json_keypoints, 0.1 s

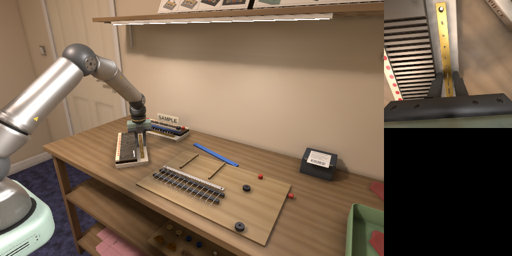R 634 77 834, 0 0 -100, 75 -66 0, 22. Base. Camera -67 -711 1343, 76 52 -38, 57 -82 0
{"arm": {"points": [633.7, 77.1, 954.2, 618.2, 90.4, 834.2, 649.5, 63.1, 834.3]}, "base": [0.0, 0.0, 0.000]}

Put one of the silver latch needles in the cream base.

{"arm": {"points": [633.8, 77.2, 957.8, 614.8, 93.4, 837.7, 652.9, 60.2, 837.8]}, "base": [0.0, 0.2, 0.000]}
